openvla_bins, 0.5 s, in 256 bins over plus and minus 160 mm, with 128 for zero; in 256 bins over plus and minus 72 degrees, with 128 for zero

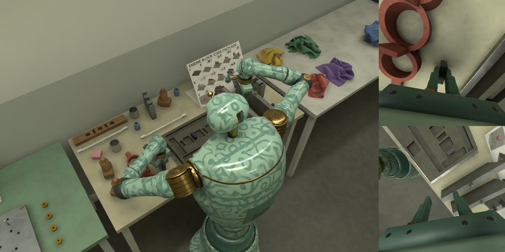R 280 -145 1584, 4 65 76, -23 -73 64, 52. L -149 225 1648, 4 66 75, 66 -58 47, 15. Base. Camera 2221, -4 -65 -76

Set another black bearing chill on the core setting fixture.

128 128 128 128 128 128 122 132 107 114 128 129 129 17 128 128 128
